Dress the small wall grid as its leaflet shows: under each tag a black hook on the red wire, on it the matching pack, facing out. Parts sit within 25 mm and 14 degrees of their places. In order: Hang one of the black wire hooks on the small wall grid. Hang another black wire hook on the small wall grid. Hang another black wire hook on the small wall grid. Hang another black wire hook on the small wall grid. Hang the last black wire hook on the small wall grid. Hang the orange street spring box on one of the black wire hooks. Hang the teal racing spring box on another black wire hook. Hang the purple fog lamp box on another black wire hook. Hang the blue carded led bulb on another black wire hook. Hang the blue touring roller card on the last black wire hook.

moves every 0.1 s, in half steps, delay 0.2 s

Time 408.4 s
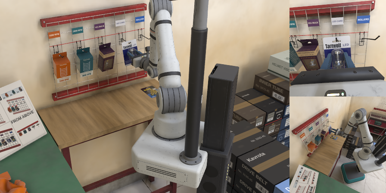C528 R482673712445489583584495555039e520592632

R483502533522498514500
R479502537525500516500
R479502534525500516500
R481502528522498514500
R487502521515500510500
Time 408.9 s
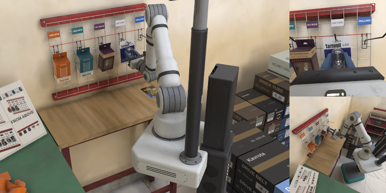C528 R477675720446470579583495555039e516603643

R493502515509500505500
R495502509
R498502506502500501500
hold
hold
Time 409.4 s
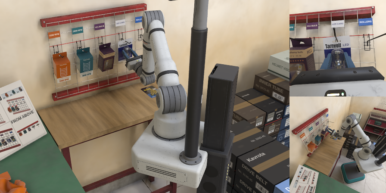C528 R474675725448459575583495555039e512612650

hold
R500500500500500500537
hold
hold
hold
R500500500
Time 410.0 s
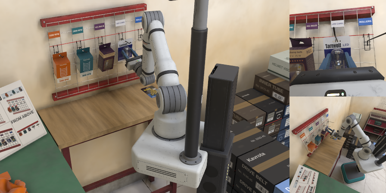C528 R474675725449458575584495555049e512613651

hold
hold
hold
hold
hold
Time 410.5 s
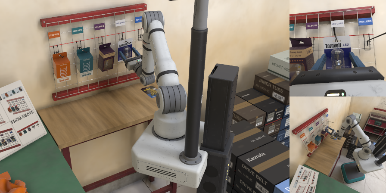C528 R474675725448458575584495555076e512613651

R507504485495500496500
R517510467491500495500
R530514449485500493500
R537520442482500490519
R539530454478500486500
